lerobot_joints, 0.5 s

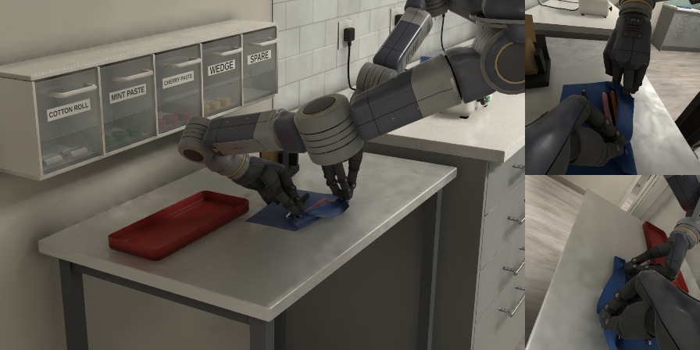R joints 16 96 -121 98 79 -24 27, 409 55 899, -7 -1 -100, 42 91 -4, 0, tips 15 39 126, 23 46 124, 8 50 127, -10 42 56, -22 42 51. L joints 24 68 -82 32 116 -103 -63, 471 159 891, -67 0 -74, -5 100 4, 0, tips 14 -38 126, 23 -48 125, 8 -49 126, -10 -43 56, -22 -42 51. Torso joints 604. Base. Camera -152 1496 1443, 44 -84 -31, -89 -46 -1
{"right_j1.pos": 15.9, "right_j2.pos": 96.4, "right_j3.pos": -121.2, "right_j4.pos": 98.2, "right_j5.pos": 78.6, "right_j6.pos": -24.2, "right_j7.pos": 26.8, "right_grip.pos": 0, "right_thumb_x.pos": 14.8, "right_thumb_y.pos": 38.9, "right_thumb_z.pos": 126.1, "right_index_x.pos": 23.0, "right_index_y.pos": 46.1, "right_index_z.pos": 124.0, "right_middle_x.pos": 7.6, "right_middle_y.pos": 49.8, "right_middle_z.pos": 126.7, "right_ring_x.pos": -10.3, "right_ring_y.pos": 42.0, "right_ring_z.pos": 56.2, "right_little_x.pos": -21.9, "right_little_y.pos": 41.5, "right_little_z.pos": 51.0, "left_j1.pos": 23.7, "left_j2.pos": 68.1, "left_j3.pos": -82.2, "left_j4.pos": 32.1, "left_j5.pos": 115.7, "left_j6.pos": -103.4, "left_j7.pos": -62.6, "left_grip.pos": 0, "left_thumb_x.pos": 14.2, "left_thumb_y.pos": -38.3, "left_thumb_z.pos": 125.7, "left_index_x.pos": 23.5, "left_index_y.pos": -47.5, "left_index_z.pos": 124.8, "left_middle_x.pos": 7.7, "left_middle_y.pos": -49.4, "left_middle_z.pos": 126.4, "left_ring_x.pos": -9.9, "left_ring_y.pos": -42.7, "left_ring_z.pos": 56.1, "left_little_x.pos": -21.9, "left_little_y.pos": -42.0, "left_little_z.pos": 51.0, "t1.pos": 603.8, "forward.pos": 0.0, "left.pos": 0.0, "turn_left.pos": 0.0}

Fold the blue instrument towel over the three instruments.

{"right_j1.pos": 21.0, "right_j2.pos": 88.2, "right_j3.pos": -110.8, "right_j4.pos": 87.9, "right_j5.pos": 108.1, "right_j6.pos": -37.2, "right_j7.pos": -10.9, "right_grip.pos": 0, "right_thumb_x.pos": 15.4, "right_thumb_y.pos": 54.1, "right_thumb_z.pos": 121.5, "right_index_x.pos": 21.9, "right_index_y.pos": 42.9, "right_index_z.pos": 122.6, "right_middle_x.pos": 5.9, "right_middle_y.pos": 41.7, "right_middle_z.pos": 122.6, "right_ring_x.pos": -9.9, "right_ring_y.pos": 43.7, "right_ring_z.pos": 55.4, "right_little_x.pos": -21.6, "right_little_y.pos": 41.9, "right_little_z.pos": 50.6, "left_j1.pos": 23.7, "left_j2.pos": 68.2, "left_j3.pos": -82.2, "left_j4.pos": 32.1, "left_j5.pos": 115.7, "left_j6.pos": -103.5, "left_j7.pos": -62.5, "left_grip.pos": 0, "left_thumb_x.pos": 16.5, "left_thumb_y.pos": -57.7, "left_thumb_z.pos": 119.0, "left_index_x.pos": 20.9, "left_index_y.pos": -39.7, "left_index_z.pos": 122.2, "left_middle_x.pos": 5.6, "left_middle_y.pos": -40.3, "left_middle_z.pos": 121.5, "left_ring_x.pos": -10.2, "left_ring_y.pos": -42.2, "left_ring_z.pos": 56.4, "left_little_x.pos": -21.5, "left_little_y.pos": -41.9, "left_little_z.pos": 51.1, "t1.pos": 602.9, "forward.pos": -0.2, "left.pos": 0.2, "turn_left.pos": 0.0}
